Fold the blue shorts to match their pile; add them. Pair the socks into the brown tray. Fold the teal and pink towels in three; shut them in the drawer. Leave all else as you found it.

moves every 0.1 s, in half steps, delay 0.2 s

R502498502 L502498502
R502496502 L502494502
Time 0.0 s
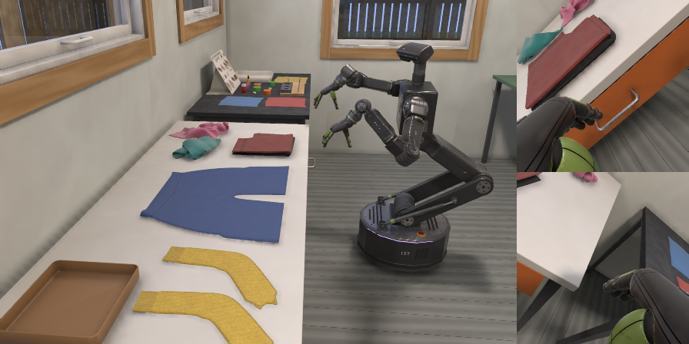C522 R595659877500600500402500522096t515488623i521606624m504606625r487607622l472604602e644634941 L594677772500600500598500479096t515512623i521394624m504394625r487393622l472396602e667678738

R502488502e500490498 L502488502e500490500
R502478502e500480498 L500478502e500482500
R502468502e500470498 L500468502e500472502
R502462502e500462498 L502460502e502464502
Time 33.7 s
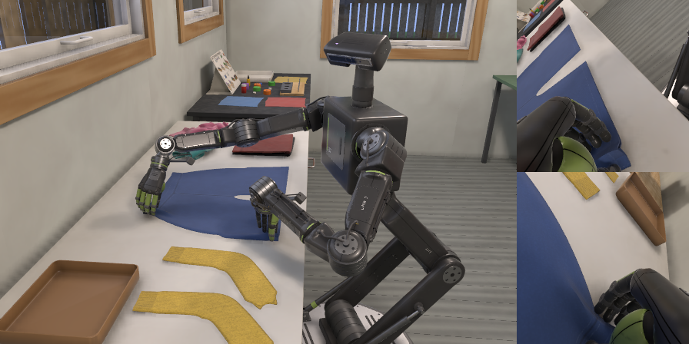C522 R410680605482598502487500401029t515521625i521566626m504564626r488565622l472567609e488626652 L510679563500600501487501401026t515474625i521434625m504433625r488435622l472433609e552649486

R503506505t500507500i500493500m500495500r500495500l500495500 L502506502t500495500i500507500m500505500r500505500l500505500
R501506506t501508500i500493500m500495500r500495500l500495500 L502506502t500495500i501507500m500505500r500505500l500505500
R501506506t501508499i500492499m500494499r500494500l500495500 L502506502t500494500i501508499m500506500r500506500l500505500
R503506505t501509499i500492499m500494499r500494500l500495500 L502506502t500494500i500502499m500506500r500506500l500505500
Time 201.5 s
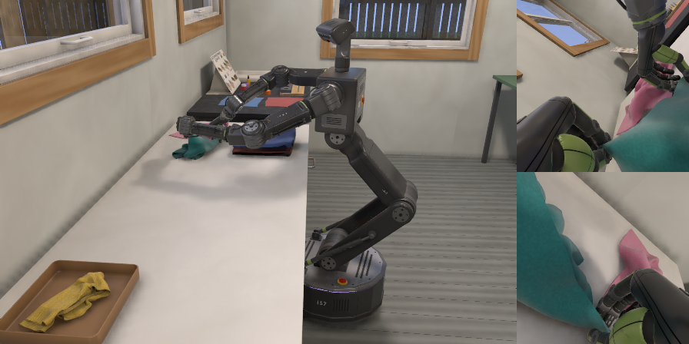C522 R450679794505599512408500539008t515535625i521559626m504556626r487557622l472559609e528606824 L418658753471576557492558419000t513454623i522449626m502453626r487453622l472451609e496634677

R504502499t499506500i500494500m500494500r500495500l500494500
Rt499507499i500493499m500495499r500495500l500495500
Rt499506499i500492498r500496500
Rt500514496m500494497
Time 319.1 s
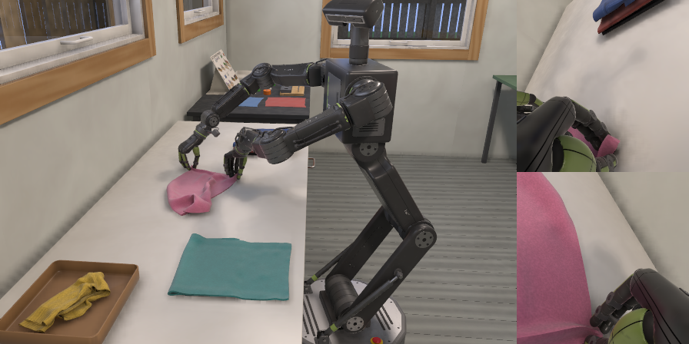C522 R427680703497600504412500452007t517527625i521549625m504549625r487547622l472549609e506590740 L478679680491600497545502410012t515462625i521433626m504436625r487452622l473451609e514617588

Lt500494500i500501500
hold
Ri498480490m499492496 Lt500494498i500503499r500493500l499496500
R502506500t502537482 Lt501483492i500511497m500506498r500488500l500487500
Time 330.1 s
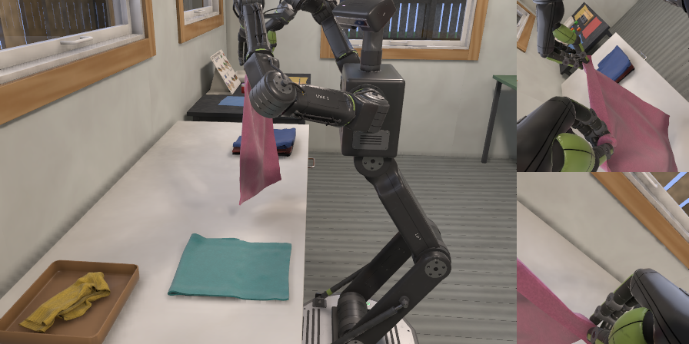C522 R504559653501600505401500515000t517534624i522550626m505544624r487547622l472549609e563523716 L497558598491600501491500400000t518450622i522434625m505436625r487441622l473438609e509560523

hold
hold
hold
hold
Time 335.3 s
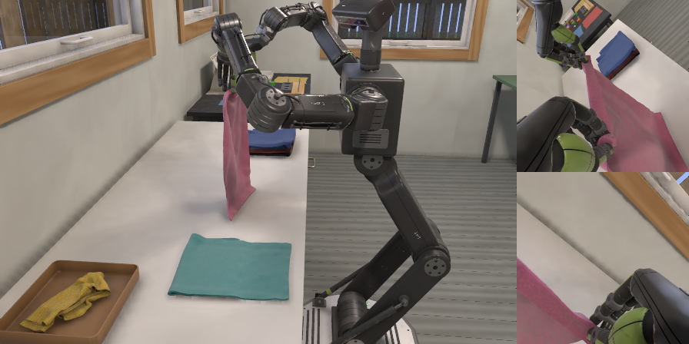C522 R486577656499600506401498513000t517534624i522550626m505544624r487547622l472549609e552529716 L479575601489599501491500400000t518450622i522434625m505436625r487441622l473438609e506570523

R464522506499500504500 L465522508
R464524506 L464524506499500504500
R463524506501500504500 L464524504499500504500e496504509
R461526507501500506500e480512492 L460524505501498506500
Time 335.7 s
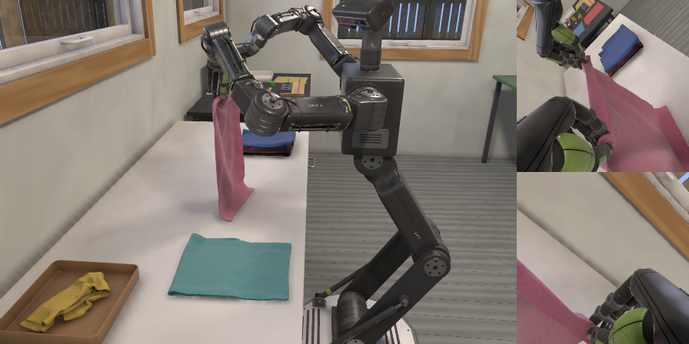C522 R477582657496600505401495513000t517534624i522550626m505544624r487547622l472549609e548532716 L470581602487599501491500400000t518450622i522434625m505436625r487441622l473438609e505573525

R461526507501500506500e479508490 L460524505501498506500
R458524505499500506500 L459526507501498506500
R458526505 L459528507501498506500
R459526507501500504500 L458526505501498506500
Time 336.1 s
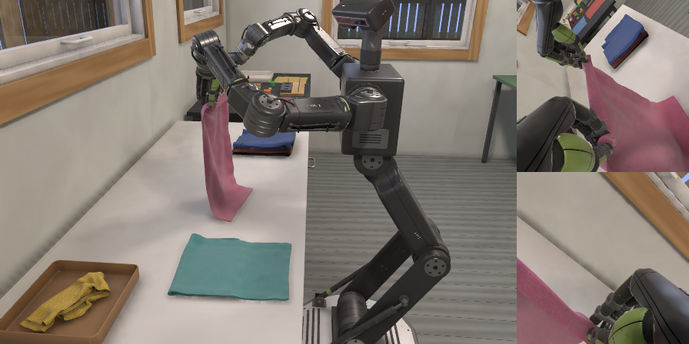C522 R468588658493600506401492513000t517534624i522551626m505544624r487547622l472549609e543535714 L461587603483599502492500400000t518450622i522434625m505436625r487441622l473438609e504575527

R459526507501500506500 L460526505501498506500
R461526507499500506500 L461526507501498506500
R461526507499502506500 L459526507501496506500
R459526507501502506500 L459526507
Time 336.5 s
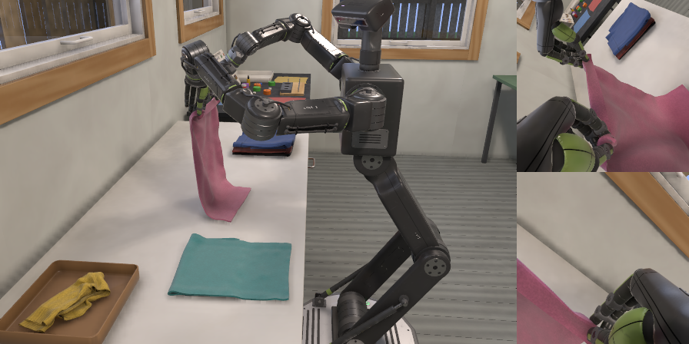C522 R458594659490599506401489513000t517535624i522551626m505544624r487547622l472549609e538539713 L451593604480598502493501400000t518450622i522434625m505436625r487441622l473438609e502578530

R459526507501500506500e476516483 L458526505499498504500
R458526505501500506500 L458526505499498506500
R458524505501500506500 L458524505502498508500
R456522506499500506500 L458522505502496508500
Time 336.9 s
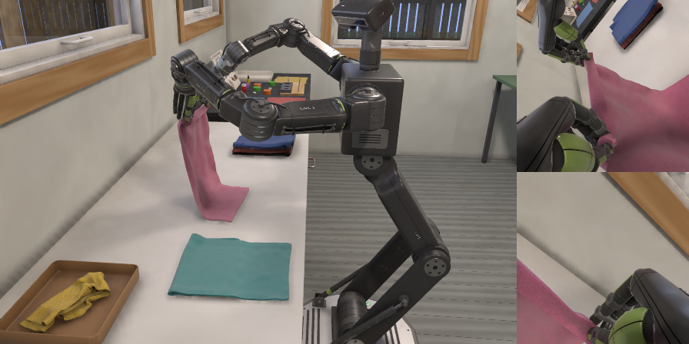C522 R448601661486599507402485513000t517535624i522551626m505544624r487547622l472549609e533543710 L441600606477597502495501400000t518450622i522434625m505436625r487441622l473438609e500580535

R457522508500500508500 L458522505501496506500
R457522508502500508500 L457522508501496506500
R457522508501500506500 L457522508502496508500
R456522506499500506500e477524479 L456520506502496508500
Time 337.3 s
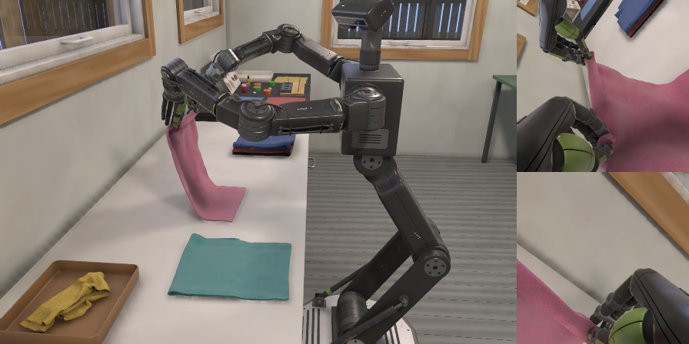C522 R438606662482598508403481513000t517535624i522551626m505544624r487547622l472549609e528548707 L431605607473596503497502400000t517450622i522434625m505436625r487441622l473438609e498582541

R456522506500500508500e476524477 L456520506501496506500
R463520506 L462518505501498506500
R495512503500500500500 L496512501500500500500
R530502497499500494500 L532502497499504494500
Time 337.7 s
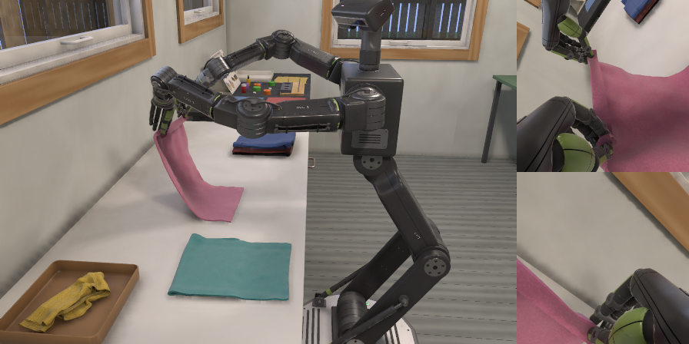C522 R427612663478597508404477513000t517535624i522551626m505544624r487547622l472549609e523553703 L420611609469595503500503400000t517450622i522434625m505436625r487441622l473438609e497582549

R548494493498500492500 L549496491496506493500
R549494491500500490500 L549496491498504492500
R546498494500500490500 L548498493498504490500e505502476
R544500494498500490500 L546500494497506488500e504498481
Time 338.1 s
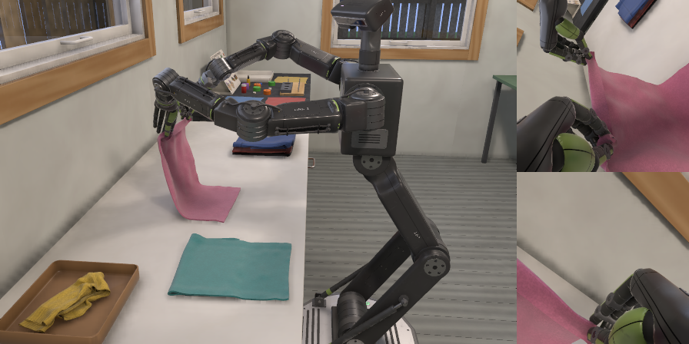C522 R433613663482598507403481513000t517535624i522551626m505544624r487547622l472549609e524553705 L426612608473596502497502400000t517450622i522434625m505436625r487441622l473438609e497584547

R544500494498500490500 L544500494498506490500
R546500496500500490500 L546500496498506490500
R548498493500500490500e512488506 L546498496498506490500
R544496494498500490500e511488504 L544498494498504490500
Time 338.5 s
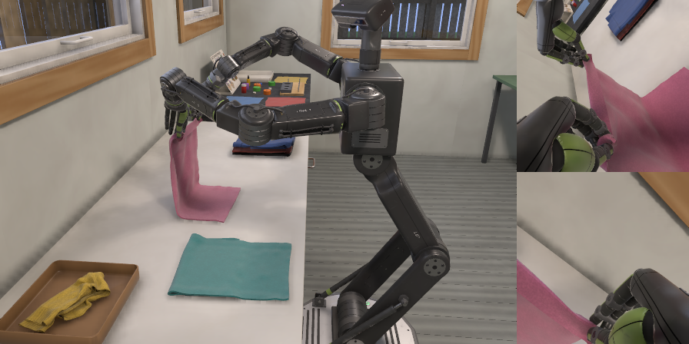C522 R442613661489599506401489513000t517535624i522551626m505544624r487547622l472549609e527551708 L435612606480598502493501400000t518450622i522434625m505436625r487441622l473438609e498585541

R528498496498500492500 L528498496498502492500
L512496499
hold
L500498500
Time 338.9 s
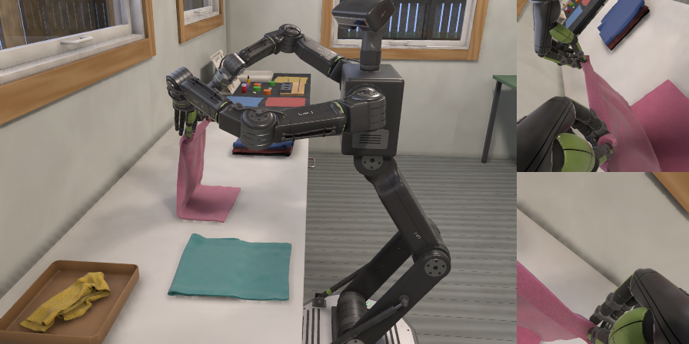C522 R450613660495600506401494513000t517535624i522551626m505544624r487547622l472549609e530548709 L443612605486599501491500400000t518450622i522434625m505436625r487441622l473438609e500586537

hold
hold
hold
hold
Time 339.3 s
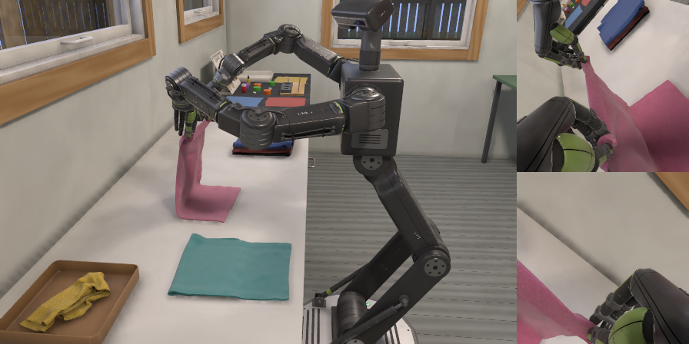C522 R450613660496600506401495513000t517535624i522551626m505544624r487547622l472549609e529548709 L442612606486599501491500400000t518450622i522434625m505436625r487441622l473438609e499586537

hold
hold
hold
hold
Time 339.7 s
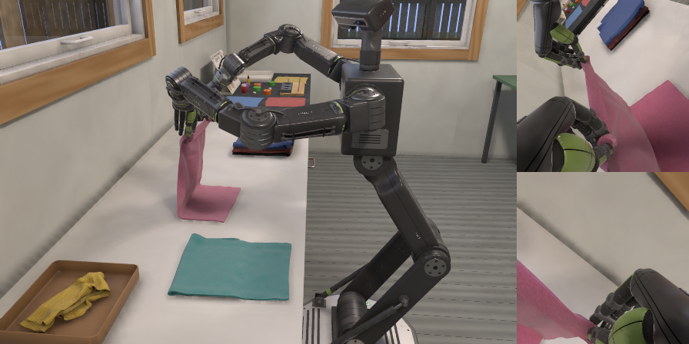C522 R450613660496600506401495513000t517535624i522551626m505544624r487547622l472549609e529548709 L442612605486599501491500400000t518450622i522434625m505436625r487441622l473438609e499586537

hold
hold
hold
hold
